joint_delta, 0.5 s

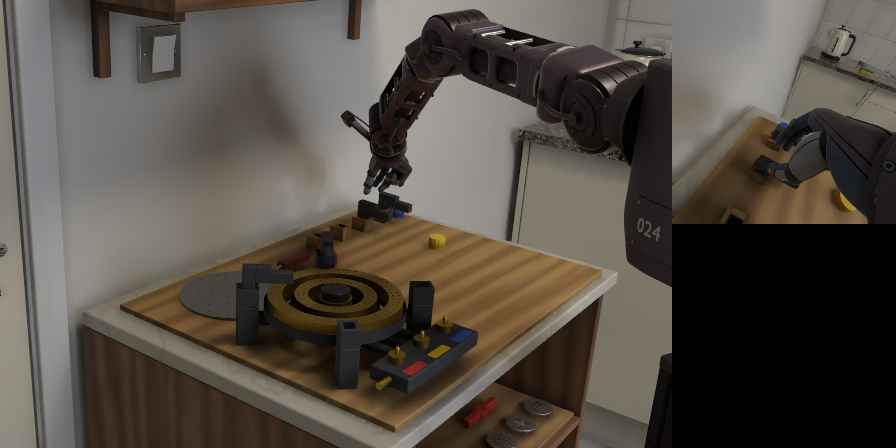R joints -10 100 -86 56 -68 21 -43, 8 -794 101, 18 -38 -91, -91 -42 0, 24, tips 12 21 105, 20 57 105, 5 58 105, -8 34 55, -18 33 50. Torso joints 759. Base. Camera 846 595 613, -45 -82 -34, -88 46 5

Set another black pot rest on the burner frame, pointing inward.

R488474520483467503530501t500500500i500500500m500500500r500500500l500500500 B500500500
